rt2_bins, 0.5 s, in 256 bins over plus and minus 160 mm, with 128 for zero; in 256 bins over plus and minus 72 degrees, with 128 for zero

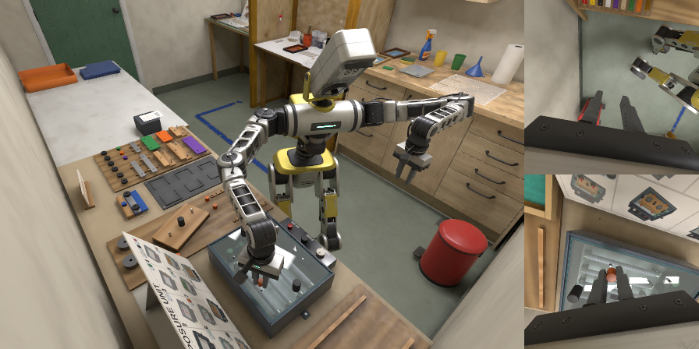R 590 -335 129, 0 0 -100, -53 -85 0, 17. L 323 232 202, 0 0 -100, -93 -37 0, 32. Base. Camera 1034 -423 888, -76 15 -64, 18 98 1

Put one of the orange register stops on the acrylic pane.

0 130 129 117 128 128 128 235 128 128 128 128 128 128 180 128 128 128
